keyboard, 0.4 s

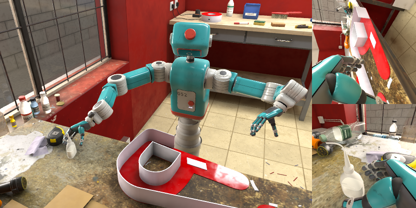R -300 563 709, -11 57 -81, -99 0 13, 51, tips 10 1 83, 13 63 83, 3 61 83, -8 60 80, -18 61 71. L 351 483 655, -6 88 -47, 100 5 -3, 63, tips 10 8 81, 14 -69 82, 3 -70 83, -8 -70 80, -18 -68 68. Camera 605, 0 49 87, 100 0 0

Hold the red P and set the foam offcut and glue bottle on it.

R> a2 f9 s13 x10 thumb 0 2 0 index 0 -2 0 middle 0 -1 0
